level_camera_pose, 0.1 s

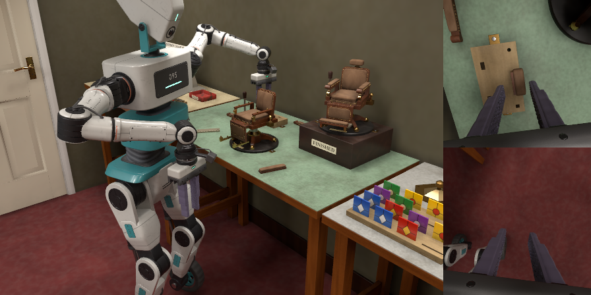R -123 700 1135, 0 100 0, -57 0 -82, 40. L 187 655 2015, 0 100 0, -80 0 -59, 44. Base. Camera 753, -1 40 92, 100 4 0
R469675534500600500443500418040 L547664754500600500420500441044 B500500500

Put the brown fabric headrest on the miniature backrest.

L547664753500600500420500440044
